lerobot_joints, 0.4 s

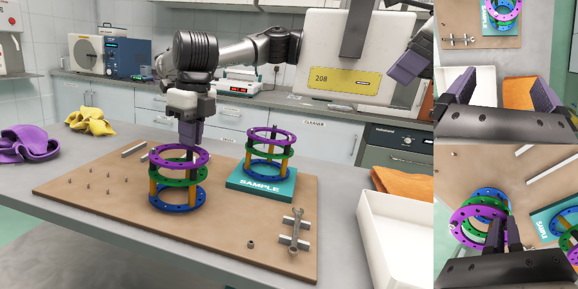R joints 67 47 -61 93 -105 102 149, 561 -308 131, -1 0 -100, -95 32 0, 9. L joints 76 31 -52 115 -80 97 -18, 435 64 296, -7 -45 -89, -98 19 -2, 94. Torso joints 338. Camera 1055 -87 317, -89 -29 -34, -34 94 8
{"right_j1.pos": 67.0, "right_j2.pos": 47.4, "right_j3.pos": -60.8, "right_j4.pos": 93.2, "right_j5.pos": -104.9, "right_j6.pos": 102.4, "right_j7.pos": 148.8, "right_grip.pos": 10, "left_j1.pos": 75.8, "left_j2.pos": 30.8, "left_j3.pos": -51.8, "left_j4.pos": 114.6, "left_j5.pos": -80.4, "left_j6.pos": 97.3, "left_j7.pos": -17.9, "left_grip.pos": 100, "t1.pos": 338.2}

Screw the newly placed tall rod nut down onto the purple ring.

{"right_j1.pos": 67.1, "right_j2.pos": 47.6, "right_j3.pos": -61.1, "right_j4.pos": 93.3, "right_j5.pos": -104.8, "right_j6.pos": 102.3, "right_j7.pos": 145.6, "right_grip.pos": 18, "left_j1.pos": 75.8, "left_j2.pos": 30.8, "left_j3.pos": -51.8, "left_j4.pos": 114.6, "left_j5.pos": -80.4, "left_j6.pos": 97.3, "left_j7.pos": -17.9, "left_grip.pos": 100, "t1.pos": 338.2}
